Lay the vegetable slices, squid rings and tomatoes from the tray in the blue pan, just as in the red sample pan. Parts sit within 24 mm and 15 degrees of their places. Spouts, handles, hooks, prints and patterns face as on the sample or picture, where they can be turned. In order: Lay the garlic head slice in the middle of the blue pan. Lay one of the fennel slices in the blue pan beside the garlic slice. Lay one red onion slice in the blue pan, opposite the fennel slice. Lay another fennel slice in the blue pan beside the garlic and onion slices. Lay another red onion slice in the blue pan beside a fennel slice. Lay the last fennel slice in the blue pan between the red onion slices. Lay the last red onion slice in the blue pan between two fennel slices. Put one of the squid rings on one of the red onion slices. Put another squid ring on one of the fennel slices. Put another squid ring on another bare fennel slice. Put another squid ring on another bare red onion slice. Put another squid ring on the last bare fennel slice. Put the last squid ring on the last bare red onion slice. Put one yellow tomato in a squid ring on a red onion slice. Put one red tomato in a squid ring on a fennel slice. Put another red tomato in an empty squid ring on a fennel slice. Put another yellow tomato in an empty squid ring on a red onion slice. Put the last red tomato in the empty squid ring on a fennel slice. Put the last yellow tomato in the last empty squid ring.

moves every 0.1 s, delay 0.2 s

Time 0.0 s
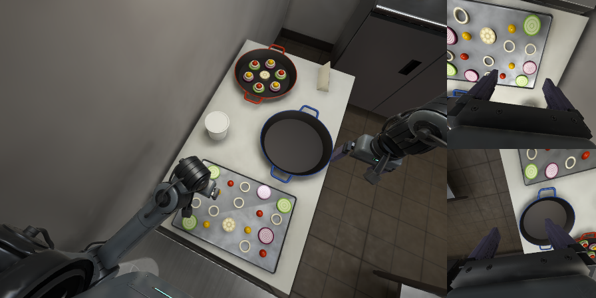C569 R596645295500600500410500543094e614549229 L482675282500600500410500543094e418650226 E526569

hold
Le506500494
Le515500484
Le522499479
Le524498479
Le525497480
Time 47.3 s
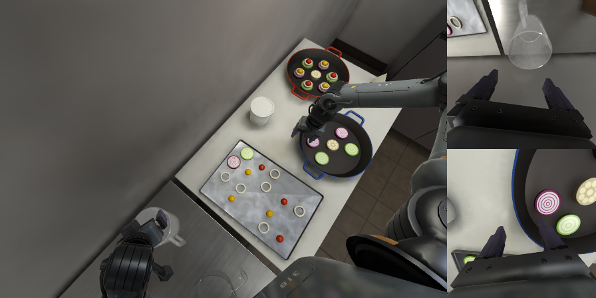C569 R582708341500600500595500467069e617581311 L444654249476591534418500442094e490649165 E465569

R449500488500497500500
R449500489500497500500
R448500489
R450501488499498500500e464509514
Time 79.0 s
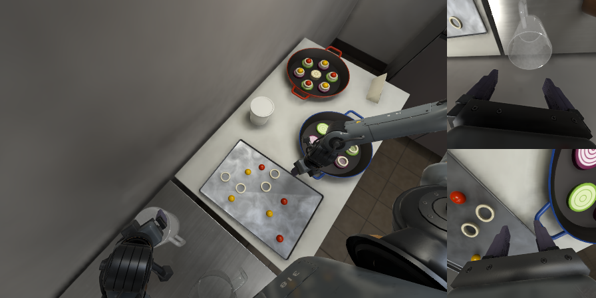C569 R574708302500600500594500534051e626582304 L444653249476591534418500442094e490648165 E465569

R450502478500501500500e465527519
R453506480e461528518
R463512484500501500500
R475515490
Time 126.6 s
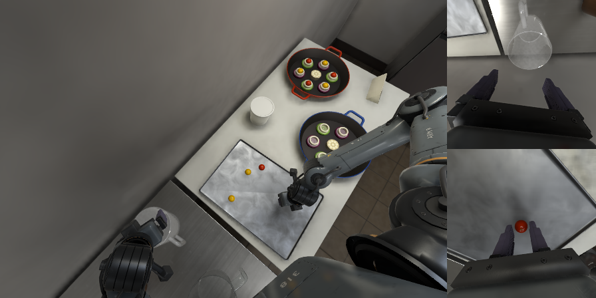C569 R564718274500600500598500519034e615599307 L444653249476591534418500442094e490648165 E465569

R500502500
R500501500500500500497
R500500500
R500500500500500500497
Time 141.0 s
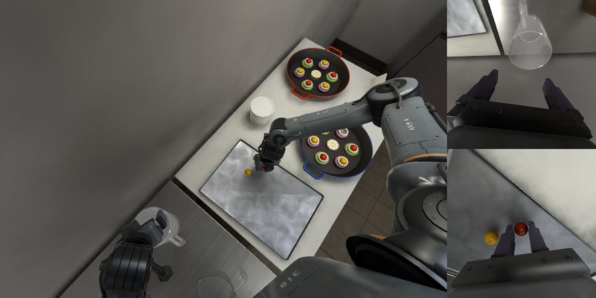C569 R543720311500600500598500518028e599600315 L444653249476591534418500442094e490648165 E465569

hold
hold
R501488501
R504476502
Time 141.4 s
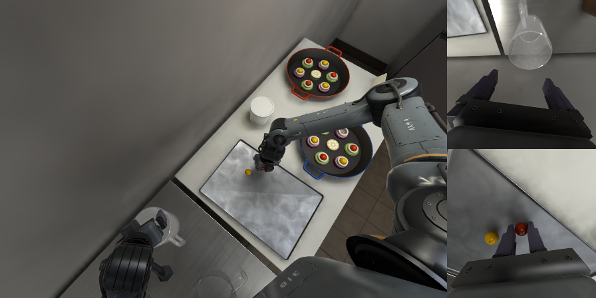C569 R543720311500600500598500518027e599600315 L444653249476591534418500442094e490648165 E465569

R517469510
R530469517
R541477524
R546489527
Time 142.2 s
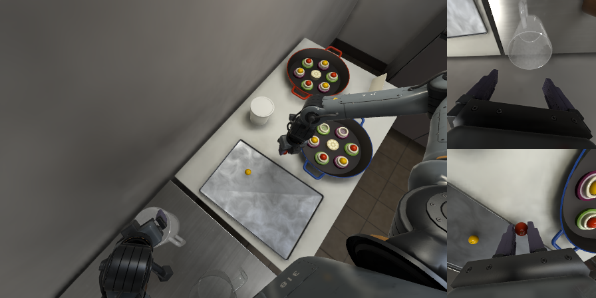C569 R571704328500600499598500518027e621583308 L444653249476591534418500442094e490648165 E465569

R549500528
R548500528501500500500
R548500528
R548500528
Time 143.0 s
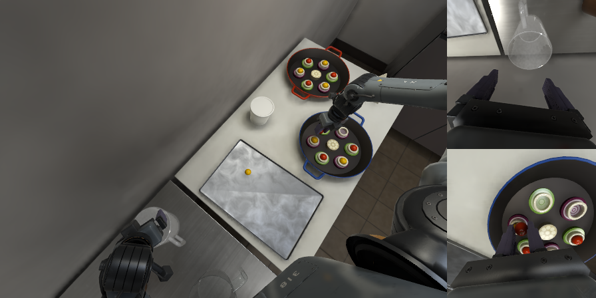C569 R614705352500600500598501518027e626579304 L444653249476591534418500442094e490648165 E465569

R515505508
R505502502500500499500
hold
hold
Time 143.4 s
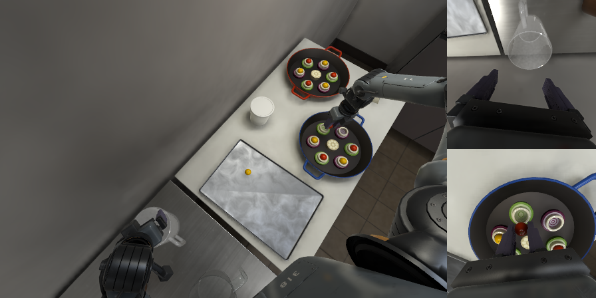C569 R621706357500600500598500518027e624581306 L444653249476591534418500442094e490648165 E465569

R499510506
R498519511
R497520507
R500515502
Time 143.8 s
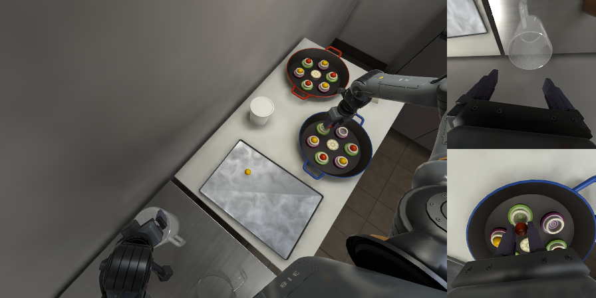C569 R621711360500600500598500518027e620585308 L444653249476591534418500442094e490648165 E465569

R501510500
R500506500500500500507
hold
hold
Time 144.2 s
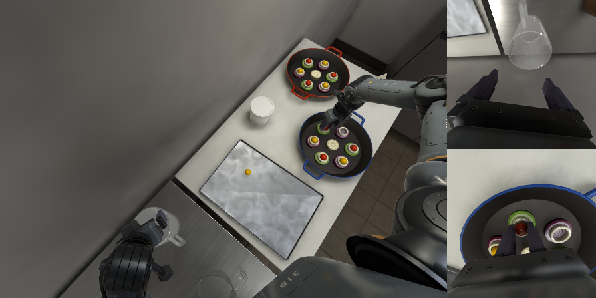C569 R621716360500600500598500518027e617589309 L444653249476591534418500442094e490648165 E465569

hold
hold
hold
R497489498
R492480495
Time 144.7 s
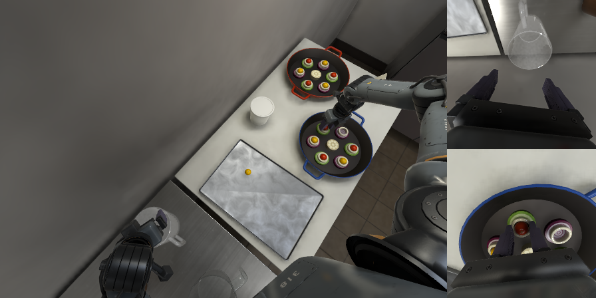C569 R621716360500600500598500518034e617589309 L444653249476591534418500442094e490648165 E465569

R479480488
R463487479
R456494475
R456498475
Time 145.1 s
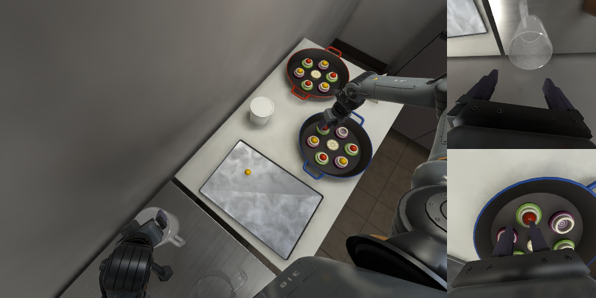C569 R611708354500600500598500518034e623582306 L444653249476591534418500442094e490648165 E465569

R456499475
R456500474
R455500474
R455501474
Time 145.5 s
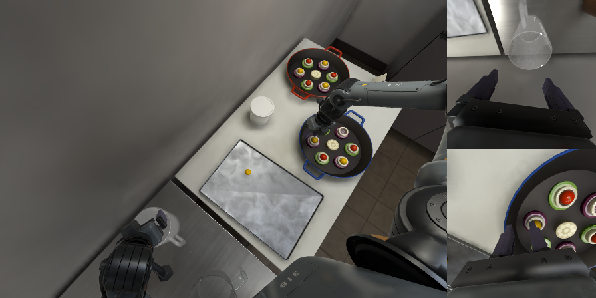C569 R592707343500600500598500518034e624581306 L444653249476591534418500442094e490648165 E465569

R456501474
R456500475e486507510
R456500475
R455500475
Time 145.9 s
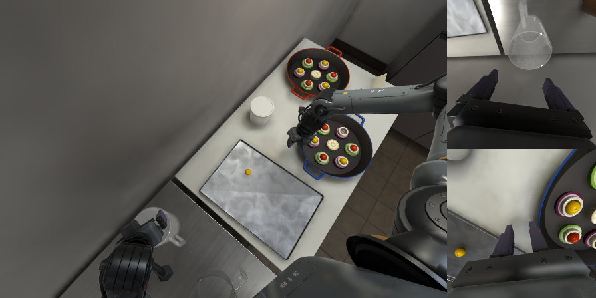C569 R572707332500600500598500518034e619584309 L444654249476591534418500442094e490648165 E465569

R456500474
R456500475
R456500474
R455501473
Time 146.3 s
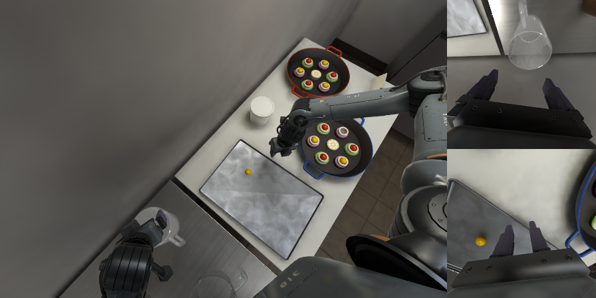C569 R552707321500600500598500518034e610590314 L444653249476591534418500442094e490648165 E465569

R456503475e464516511
R458506476
R467511481
R478515486
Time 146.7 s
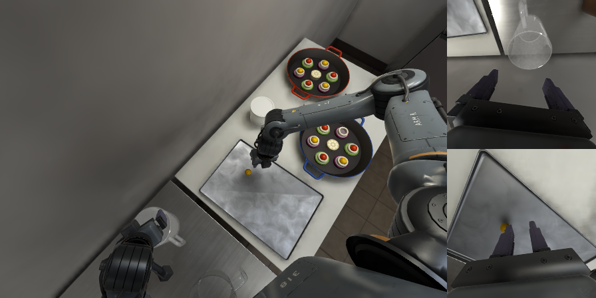C569 R533709309500600500598500518034e595598318 L444653249476591534418500442094e490648165 E465569

R489511494
hold
R500500500
hold
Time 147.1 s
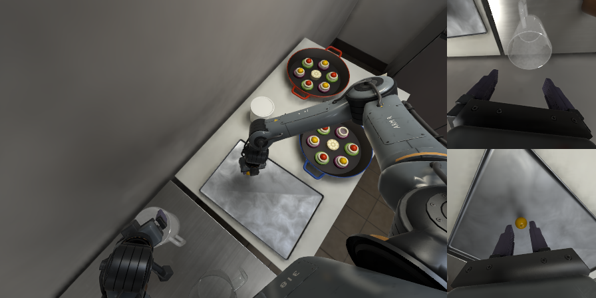C569 R527713306500600500598500518034e588602319 L444653249476591534418500442094e490648165 E465569

R500501500
R500506501
R500512501
R500513500
R500510499501500500497
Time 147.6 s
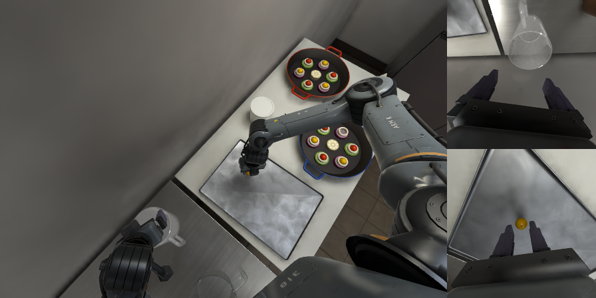C569 R527715306500600500598500518034e587604318 L444653249476591534418500442094e490648165 E465569

R500507500501500500496
R500505500
hold
R500501500500500500497
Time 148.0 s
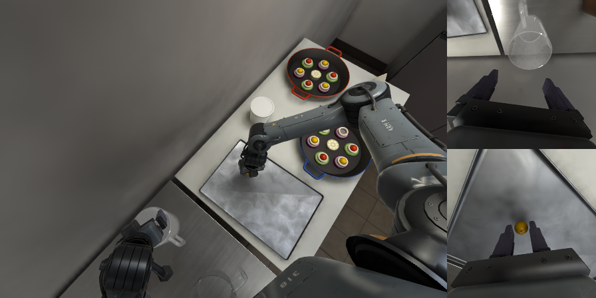C569 R527719306500600500598500518030e586606317 L444653249476591534418500442094e490648165 E465569

hold
R500500500500500500497
hold
hold
R501488501
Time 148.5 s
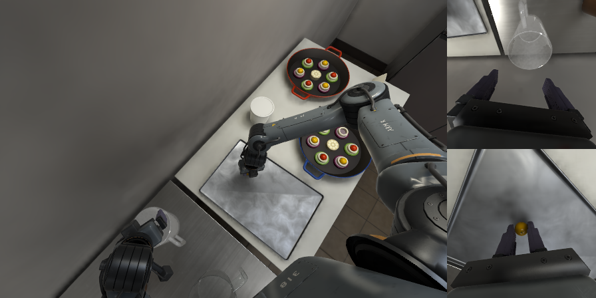C569 R527720306500600500598500519027e586606317 L444653249476591534418500442094e490648165 E465569

R504475502
R517468508
R532469513
R543478517
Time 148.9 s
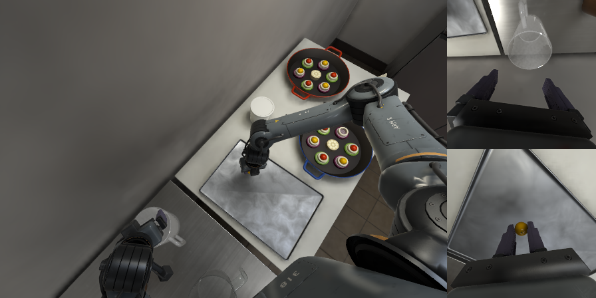C569 R530710307500600501598500519027e592600318 L444653249476591534418500442094e490648165 E465569

R548490518
R550497519
R551500520
R550500521
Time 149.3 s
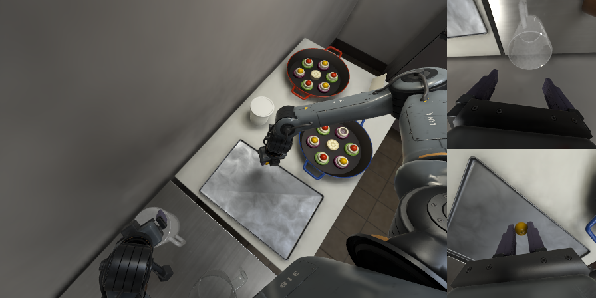C569 R551704315500600500598500519027e610590314 L444653249476591534418500442094e490648165 E465569

R550500521
R550500520
R551500520
R550500520
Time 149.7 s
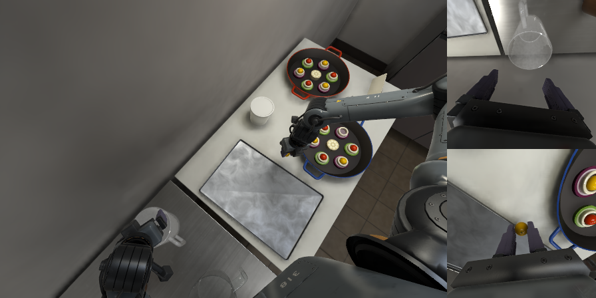C569 R573704324500600500598500519027e623582306 L444653249476591534418500442094e490648165 E465569

R550500520
R551500520
R550500521
R550500520
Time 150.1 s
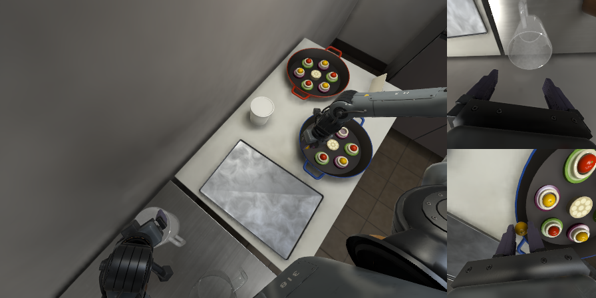C569 R595704333500600500598500519027e630577301 L444653249476591534418500442094e490648165 E465569

R550500520
R551500520500500500500
R551500520
R550501521
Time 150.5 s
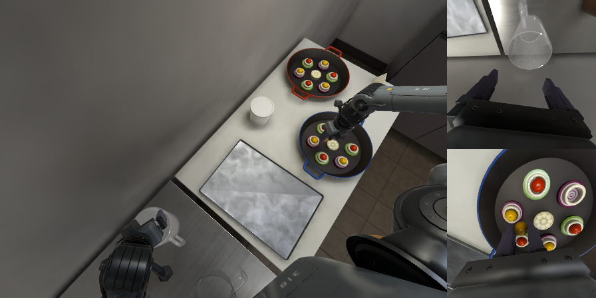C569 R618704343500600500598500519027e632575299 L444653249476591534418500442094e490648165 E465569

R548502520
R540504516
R530506512e490511509
R516504507
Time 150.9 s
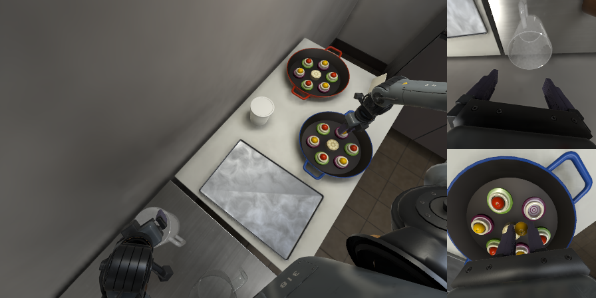C569 R639705351500600500598500519027e629579301 L444653249476591534418500442094e490648165 E465569

hold
hold
hold
R499510505
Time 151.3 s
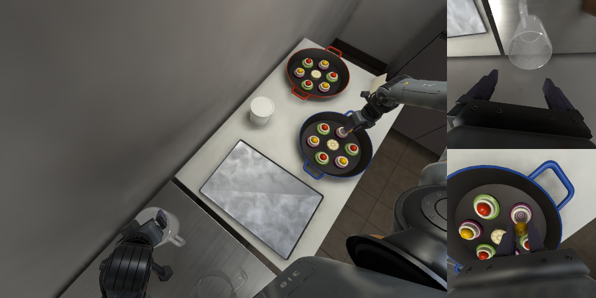C569 R643706353500600500598500519027e628580302 L444653249476591534418500442094e490648165 E465569

R499519508
R498521505
R500516502500500500500
R501510501
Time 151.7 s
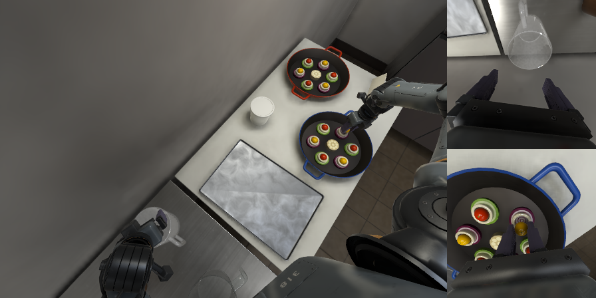C569 R642713355500600500598500519027e623587305 L444653249476591534418500442094e490648165 E465569

R500506500500500500508
hold
hold
hold
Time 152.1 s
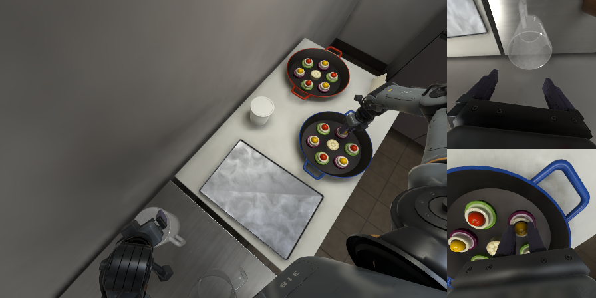C569 R643716355500600500598500519027e621590306 L444653249476591534418500442094e490648165 E465569

hold
hold
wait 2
R499488500
R499475499
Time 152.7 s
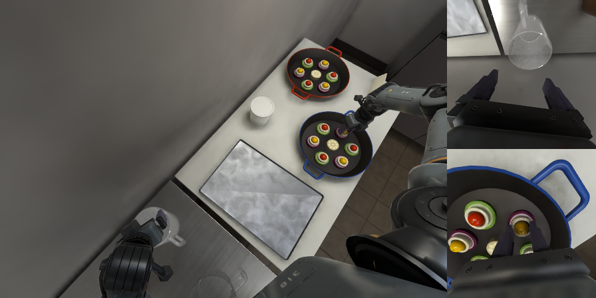C569 R642716355500600500598500519035e621590306 L444653249476591534418500442094e490648165 E465569

R498463497
R493457492500500500540
R489457487500500500540
R485460482499500500540
